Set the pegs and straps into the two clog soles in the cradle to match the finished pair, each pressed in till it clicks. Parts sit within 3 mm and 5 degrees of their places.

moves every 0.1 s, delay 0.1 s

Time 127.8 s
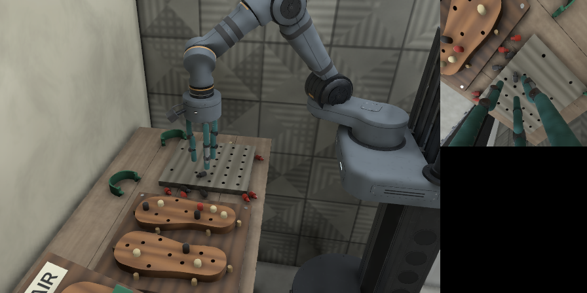C532 R488645465500600498406501534045e538544479

R501506504501508500500
hold
hold
hold
hold
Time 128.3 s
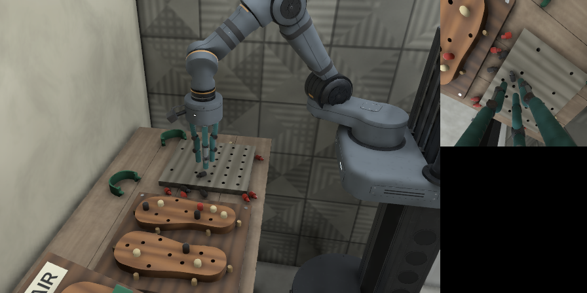C532 R489647466500600500410500543030e538544479

R500511500500503500500
R500521500500505501500
R500523500500504500500
R500518500
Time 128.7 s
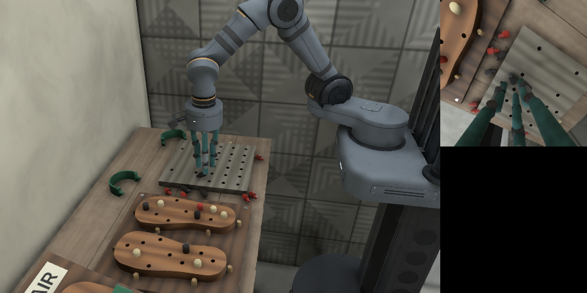C532 R489652466500600500411500547030e536545478

R500510500
R500503500500500501487
hold
hold
